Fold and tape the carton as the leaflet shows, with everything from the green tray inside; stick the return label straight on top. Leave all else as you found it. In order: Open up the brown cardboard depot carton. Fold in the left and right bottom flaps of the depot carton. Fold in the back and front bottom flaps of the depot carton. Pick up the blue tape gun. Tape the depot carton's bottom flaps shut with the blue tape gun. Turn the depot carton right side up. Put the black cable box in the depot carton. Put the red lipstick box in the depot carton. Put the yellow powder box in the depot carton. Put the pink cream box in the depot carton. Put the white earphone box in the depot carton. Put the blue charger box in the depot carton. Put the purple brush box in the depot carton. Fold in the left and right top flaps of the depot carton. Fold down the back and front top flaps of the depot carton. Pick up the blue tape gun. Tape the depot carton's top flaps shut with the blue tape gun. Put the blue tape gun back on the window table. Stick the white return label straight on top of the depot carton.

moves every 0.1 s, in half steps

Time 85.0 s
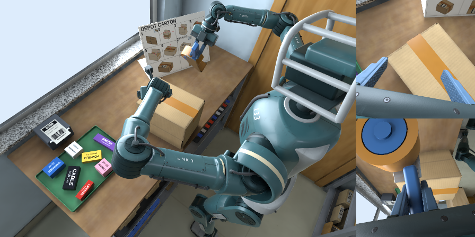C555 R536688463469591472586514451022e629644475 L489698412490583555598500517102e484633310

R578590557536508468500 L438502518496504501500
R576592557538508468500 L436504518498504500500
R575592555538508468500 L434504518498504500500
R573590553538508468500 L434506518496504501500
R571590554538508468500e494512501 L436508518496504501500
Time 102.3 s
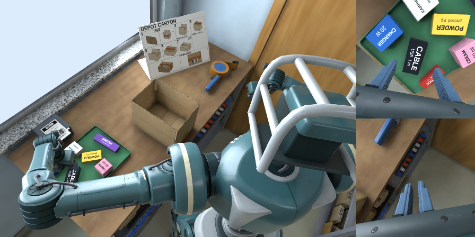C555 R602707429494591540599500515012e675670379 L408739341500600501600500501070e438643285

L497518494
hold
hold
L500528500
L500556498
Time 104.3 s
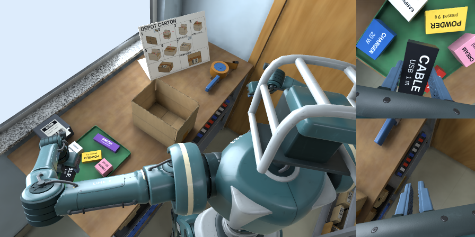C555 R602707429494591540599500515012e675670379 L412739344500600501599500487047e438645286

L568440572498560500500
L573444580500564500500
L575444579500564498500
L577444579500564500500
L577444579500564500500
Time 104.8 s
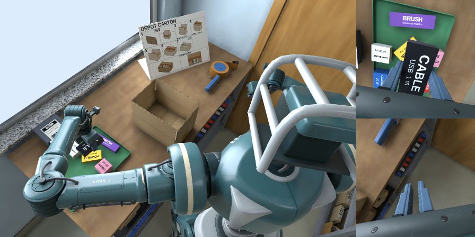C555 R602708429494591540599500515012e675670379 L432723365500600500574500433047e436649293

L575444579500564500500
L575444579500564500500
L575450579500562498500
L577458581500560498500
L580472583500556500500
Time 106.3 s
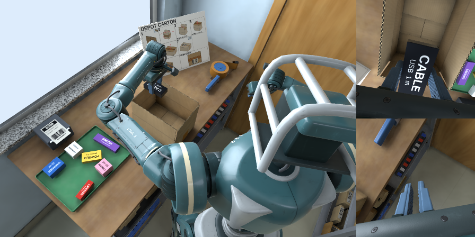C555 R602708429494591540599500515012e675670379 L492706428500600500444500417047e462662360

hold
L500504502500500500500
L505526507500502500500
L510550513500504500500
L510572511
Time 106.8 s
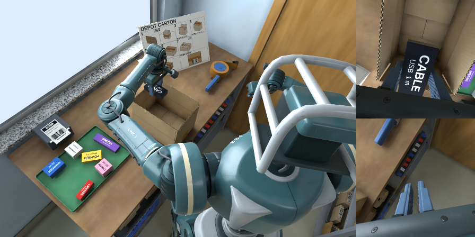C555 R602707429494591540599500515012e675670379 L493712430500600500443500418047e463664361

L505588503
L500596500
L500596500
L502598500
L500594500
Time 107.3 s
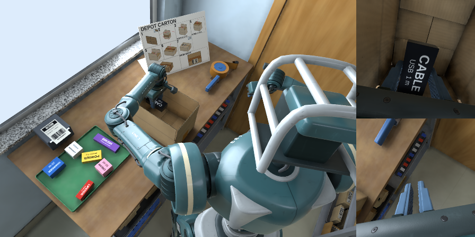C555 R602708429494591540599500515012e675670379 L493738430500600500443500418047e467675361

L500584500
L500570500
L502552500
L500536500500500500511
L500518500
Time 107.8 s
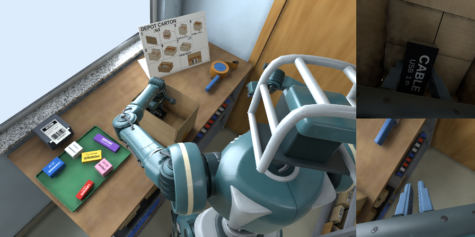C555 R602708429494591540599500515012e675670379 L493756430500600500443500418048e472682361

hold
hold
L498492500
L498448500
L500398500
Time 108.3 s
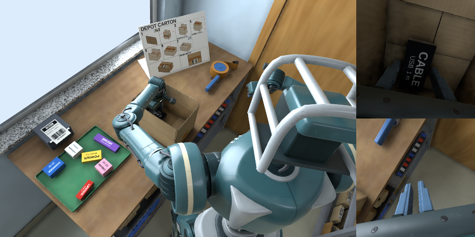C555 R602708429494591540599500515012e675670379 L493752430500600500443500418058e470680361

L500376500
L500376500
L500376500
L497380496
L489394483498494500500
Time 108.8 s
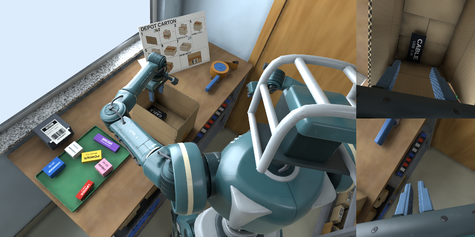C555 R602708429494591540599500515012e675670379 L493721430500600501443501418058e463666361

L476416465498488500496
L453454434500476500500
L433486405500466500497
L426502390498462500500
L426506390498460500500
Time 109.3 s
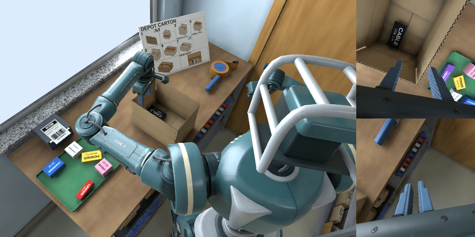C555 R602707429494591540599500515012e675670379 L479706410500600501465500406051e447662343

L427510392500458498500
L429518396500458498497
L431526397498454500500
L432534401498452500500
L434542403498452498500
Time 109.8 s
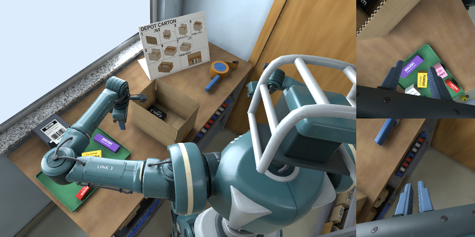C555 R602708429494591540599500515012e675670379 L460712381500600501507501400048e436656310

L437548405498450498500
L437550407500450500500
L437552409500450500500
L439552408500450500500
L437552409498448500500
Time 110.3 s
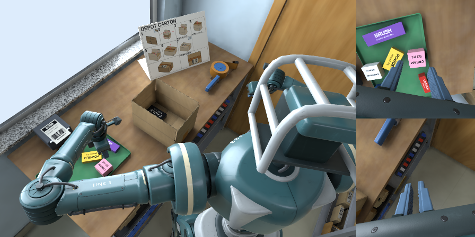C555 R602708429494591540599500515012e675670379 L443726355500600500553500415048e438643285

L437552407498448500500e518468449
L437552407500450500500
L437552409500450500500
L442548414500452500500
L466528449500472500500
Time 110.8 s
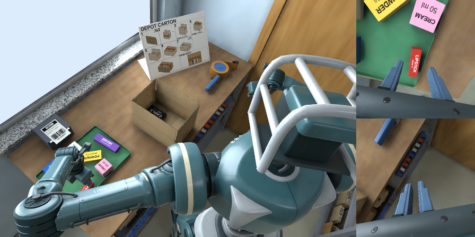C555 R602708429494591540599500515012e675670379 L425740329500600500587500450048e442636275

L489508483
hold
hold
hold
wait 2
L502500502
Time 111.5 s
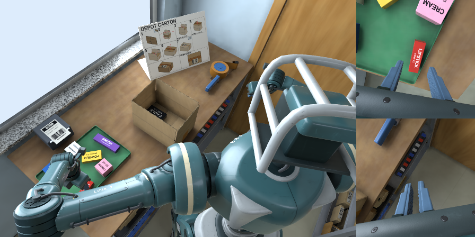C555 R602708429494591540599500515012e675670379 L424741327500600500588500453048e443636275

L500500502500498500500
hold
L500500500
hold
L502520500
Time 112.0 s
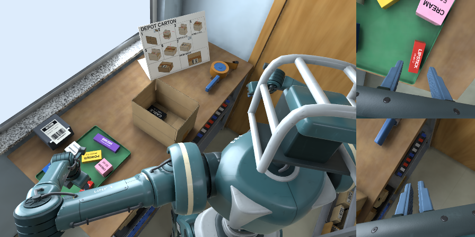C555 R602707429494591540599500515012e675670379 L424741327500600500589500454048e443636275

L502556498
L502572498
L500560500
L500538500500500502470
hold
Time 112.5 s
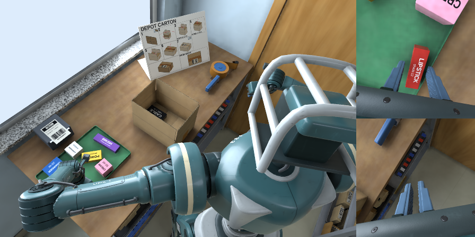C555 R602708429494591540599500515012e675670379 L424756327500600500589500454038e439642283

L500502500500500500500
L500500500
hold
hold
L500476500500500500492
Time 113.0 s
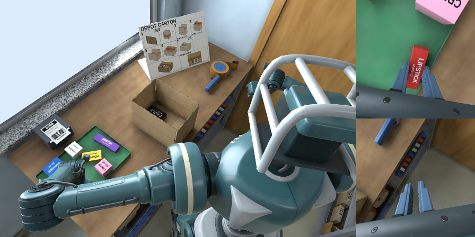C555 R602708429494591540599500515012e675670379 L424755327500600500589500454025e439642283

L500432500e518472457
L508406513500508500500e521466454
L523408533500518500500e516474471
L537420557500532500500e505492493
L551432579500544498500e492514515
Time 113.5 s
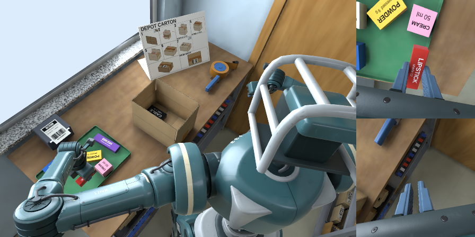C555 R602707429494591540599500515012e675670379 L430732336500600500579501438025e443636275

L561438592500550498500
L564440597500552500500
L563442595500552500500
L563442595500552500500
L561440596500552500500
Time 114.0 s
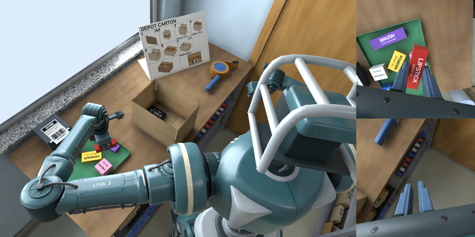C555 R602707429494591540599500515012e675670379 L448716363500600500539500408025e437645288

L563440595500552500500
L563446595500550500500
L563454595500548500500
L564466597502546500500
L564480599502542500500e526526617
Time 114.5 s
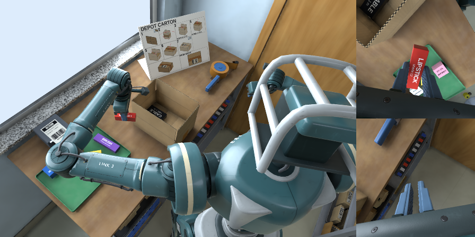C555 R602708429494591540599500515012e675670379 L466703390500600500493500400025e438659318

L566492599500540500500
L566498599500538500500
L566500599502538500500
L566500599502538500500
L566502599502536500500
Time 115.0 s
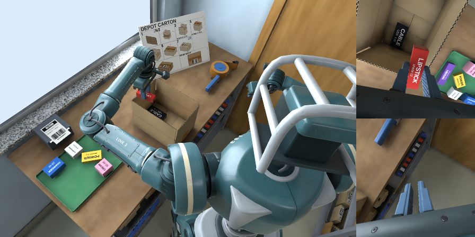C555 R602707429494591540599500515012e675670379 L484703418500600499457499410025e452663349

L566502599502536502500
L550500577502528502500
L524500537502514500500
hold
hold
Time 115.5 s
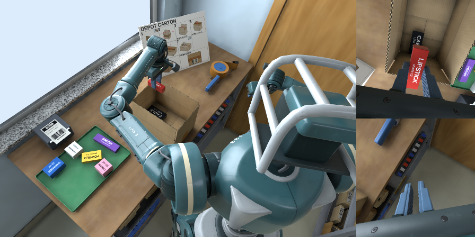C555 R602707429494591540599500515012e675670379 L493703431500600500443500418025e465661363

hold
hold
L500532500
L498566502
L498590502
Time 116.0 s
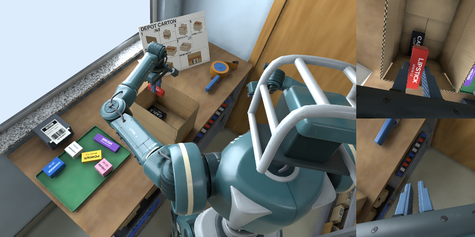C555 R602708429494591540599500515012e675670379 L492712431500600500443500418025e464664362

L500600500
L500606500
L500604500
L500594500
L502584500
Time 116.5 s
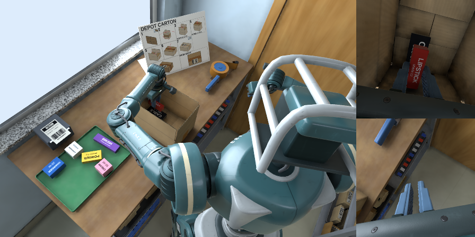C555 R602708429494591540599500515012e675670379 L492740431500600500443500418025e468676361

L500562500
L500542500502500500511
L500520500
L500506500
hold
L500492500
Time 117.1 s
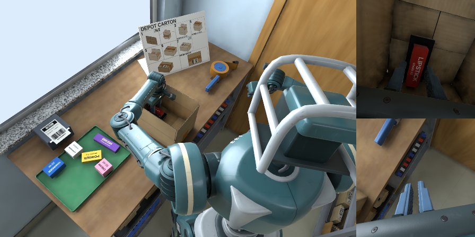C555 R602708429494591540599500515012e675670379 L492748431500600500443500418036e470680361

L500448500
L498400500
L500380500
L500380498498500500500
L498382498
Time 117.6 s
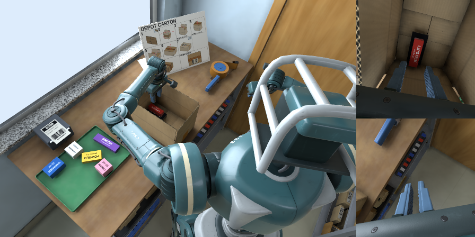C555 R602708429494591540599500515012e675670379 L492723431500600501443500418036e465670361

L491390491498498498508
L464428465497490494500
L434466439498482490513
L415490422498480488500
L410500415496478486508
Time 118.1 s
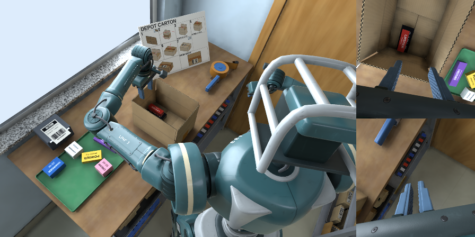C555 R602708429494591540599500515012e675670379 L479706419506600500452503412052e452663349

L412504415496476486500
L412508417496476486505
L414518418496476486500
L417528422496474484503
L422540427496474484500
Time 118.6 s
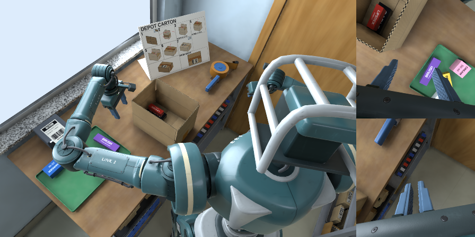C555 R602708429494591540599500515012e675670379 L456710396520598500475505403068e439661322

L426550430496474484500
L431560434496472484500
L433568435498470484500
L434572437497470482500
L434572439495470483500
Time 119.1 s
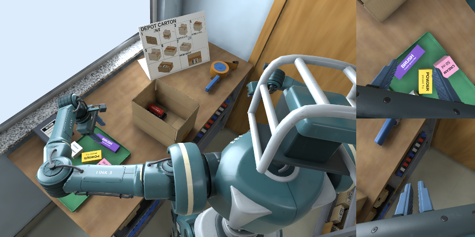C555 R602707429494591540599500515012e675670379 L436727377535594505503504400068e436658305

L434574439496470484500
L441568444498472486500
L462542465499484492500
hold
hold
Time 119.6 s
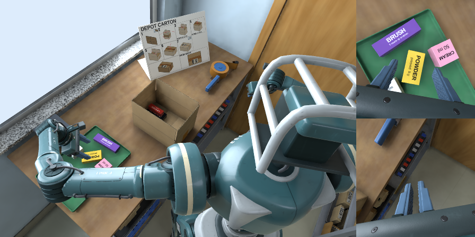C555 R602707429494591540599500515012e675670379 L424740366543590510522500402068e436659303

hold
L502528500500500500500
L502558500
L502564502
L500556502
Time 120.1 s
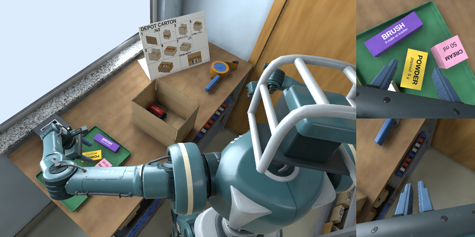C555 R602708429494591540599500515012e675670379 L424750366543590510522500402068e437665306

L500544500
L502534500500500500470
L500518500
L500506500
hold
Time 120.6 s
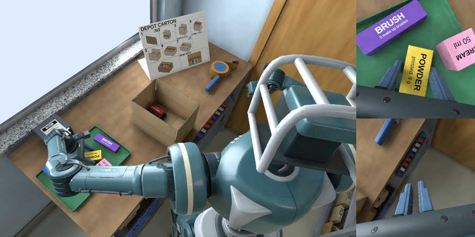C555 R602708429494591540599500515012e675670379 L424758366543590510522500402049e438669309

hold
hold
L500492500
L500454500500500500492
L502412502
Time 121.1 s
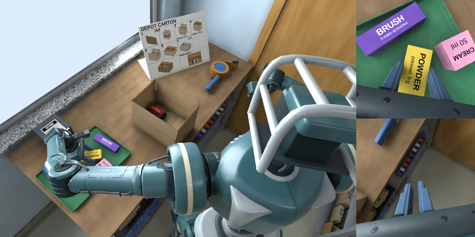C555 R602708429494591540599500515012e675670379 L425756366543590510522500402045e438666307

L522398511500506500500
L548404521500514500500
L572414531500522498500
L587420537500528498500
L594422542500530500500
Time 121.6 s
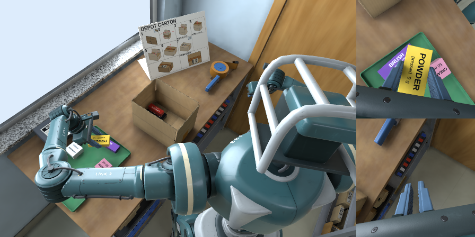C555 R602708429494591540599500515012e675670379 L439728373543590503507500400045e436657302

L596424542500528500500
L596424542498528498500
L596428542500530498500e505512556
L598440543500528500500
L600454545500526500500
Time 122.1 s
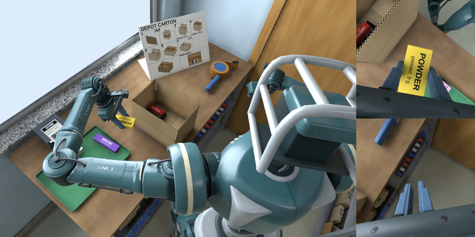C555 R602708429494591540599500515012e675670379 L466708385542590491479500402045e437660315

L604474546500524498500
L607488548500522498500
L607496550500520500500
L609500550502520500500
L609500550502522500500
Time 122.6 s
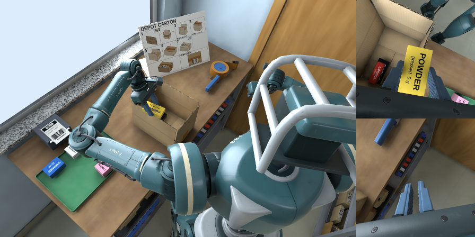C555 R602708429494591540599500515012e675670379 L496705398540590482458500409045e447667340

L609500548500522500500
L609500550500520500500
L600500547502518500500
L561498527502512500500
L519500507
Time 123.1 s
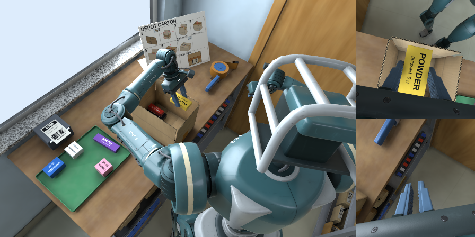C555 R603708429494591540599500515012e675670379 L522705410535590475443499418045e465669361

hold
hold
hold
hold
hold
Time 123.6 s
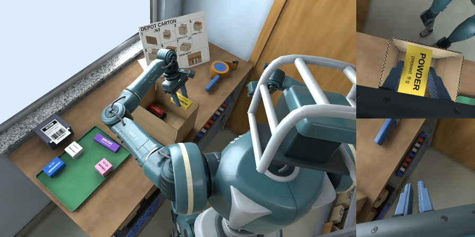C555 R602708429494591540599500515012e675670379 L522705410536590475443500418045e465669361

L498500498
hold
hold
hold
L500528500
L500558500
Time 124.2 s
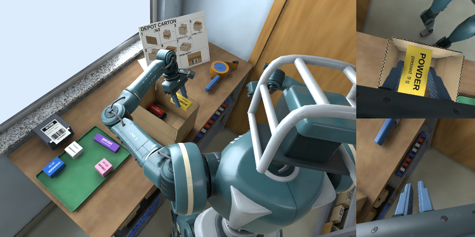C555 R602707429494591540599500515012e675670379 L522707410536590475443500418045e464670361

L500580500
L500590500
L500598500
L500598500
L500596500500498500500
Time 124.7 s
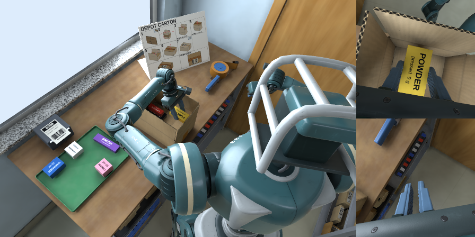C555 R602708429494591540599500515012e675670379 L522732410536590475443500418045e467680358

L500594500
L500584500
L500572500
L500554502
L500536500502500500511
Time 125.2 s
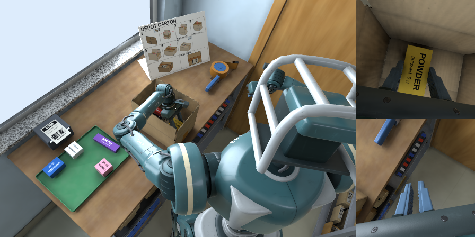C555 R602708429494591540599500515012e675670379 L522754410536590475443500418045e472688357

L500518500
L500506500500500500500
hold
hold
hold
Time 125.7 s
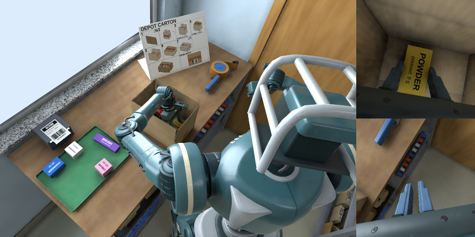C555 R602708429494591540599500515012e675670379 L522756410536590475443500418048e473689357

hold
hold
L500490500
L498448500
L498404500
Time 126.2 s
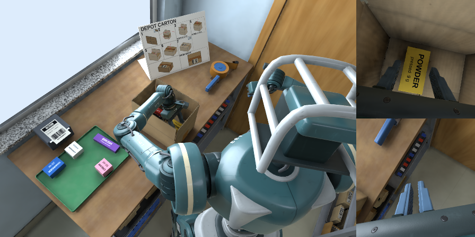C555 R602708429494591540599500515012e675670379 L522751410536590475443500418056e471687357

L500386500
L500384500
L500384500
L500386498
L491394493498498500500
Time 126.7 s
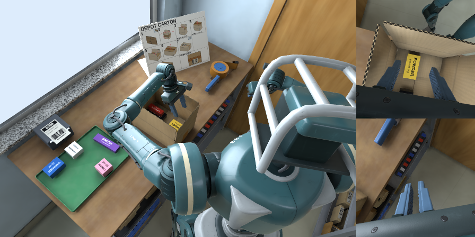C555 R602708429494591540599500515012e675670379 L522719410536590476443500418056e465675359

L479408485498492502506
L448446464499480506500
L416484442498468510507
L400500431496462513500
L398502429496460513504
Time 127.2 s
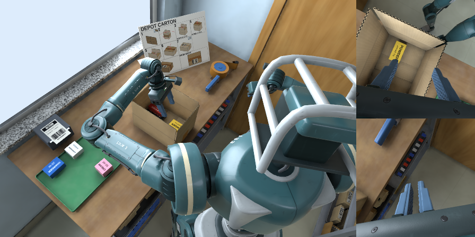C555 R602708429494591540599500515012e675670379 L508706400534592482460497408067e450668344

L400506431498460512500
L400512431498458514503
L402522432496456515500
L407530438496456515500
L412542441497456517500
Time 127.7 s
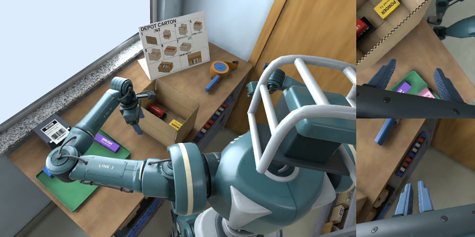C555 R602707429494591540599500515012e675670379 L478711379526596493505492400074e437660313

L414552443497452517500
L418562444497450517500
L421568446497450517500
L423572447499450516500
L421572448499450518500
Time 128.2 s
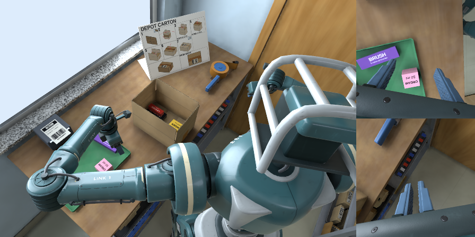C555 R602708429494591540599500515012e675670379 L455728364512599500552494415074e436649294

L421572446497450519500
L427566449497452517500
L455540469498470510500
L486512490
hold
